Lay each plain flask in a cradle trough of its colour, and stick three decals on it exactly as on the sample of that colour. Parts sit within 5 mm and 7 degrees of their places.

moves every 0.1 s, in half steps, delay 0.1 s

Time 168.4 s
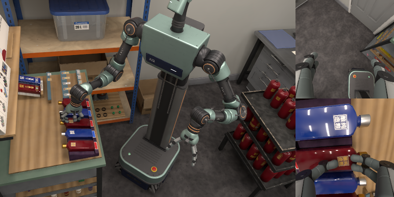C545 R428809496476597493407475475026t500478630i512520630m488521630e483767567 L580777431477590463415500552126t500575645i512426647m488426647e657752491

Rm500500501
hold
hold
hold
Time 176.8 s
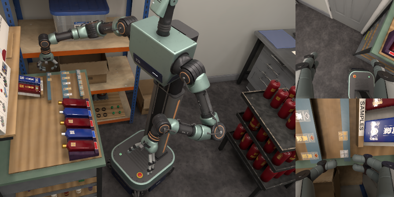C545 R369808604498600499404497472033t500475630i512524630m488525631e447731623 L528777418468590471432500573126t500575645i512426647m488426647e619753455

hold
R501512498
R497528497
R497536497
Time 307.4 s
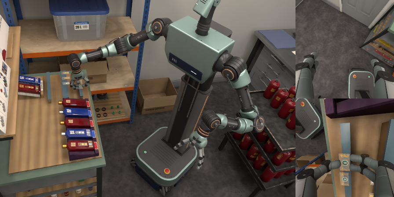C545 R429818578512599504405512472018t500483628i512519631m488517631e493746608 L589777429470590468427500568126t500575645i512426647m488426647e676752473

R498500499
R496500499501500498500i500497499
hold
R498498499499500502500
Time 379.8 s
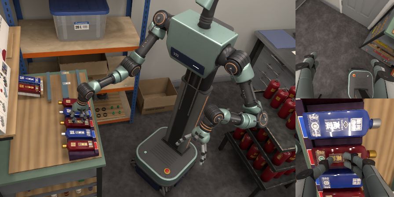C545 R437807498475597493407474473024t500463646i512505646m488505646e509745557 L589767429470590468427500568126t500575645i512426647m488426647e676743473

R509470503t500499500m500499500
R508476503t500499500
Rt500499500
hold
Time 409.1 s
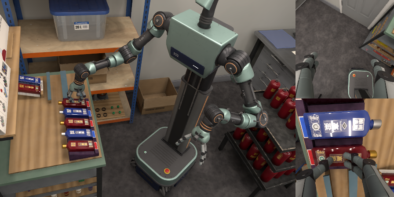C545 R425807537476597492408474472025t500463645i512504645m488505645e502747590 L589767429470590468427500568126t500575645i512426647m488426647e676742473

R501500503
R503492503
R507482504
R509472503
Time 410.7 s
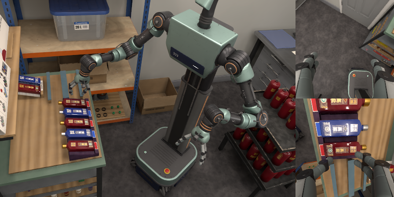C545 R433789539469594490410467472060t500459646i512537647m488535648e504747602 L589767429470590468427500568126t500575645i512426647m488426647e676742473

R538434513495500515500
R531448508496500511500
R518470504498500506500
hold
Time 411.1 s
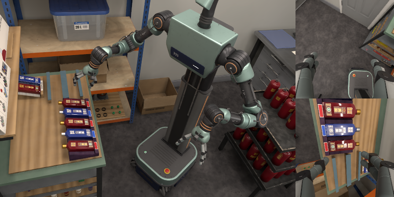C545 R441775541458590487414456474079t500452646i512548647m488547646e505744614 L589767429470590468427500568126t500575645i512426647m488426647e676743473

hold
hold
hold
hold
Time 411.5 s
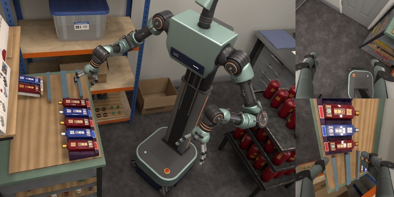C545 R441774541458590487414456474079t500451646i512548646m488548646e505743615 L589767429470590468427500568126t500575645i512426647m488426647e676743473

hold
hold
hold
hold
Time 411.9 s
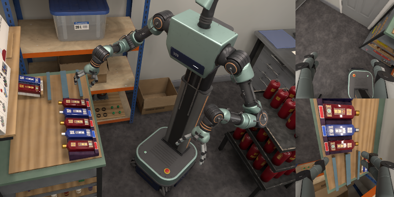C545 R441774541458590487414456474079t500451646i512548646m488548646e505743615 L589767429470590468427500568126t500575645i512426647m488426647e676743473

hold
hold
hold
hold
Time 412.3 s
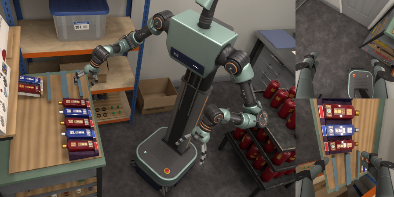C545 R441774541458590487414456474079t500451646i512548646m488548646e505743615 L589767429470590468427500568126t500575645i512426647m488426647e676743473

done
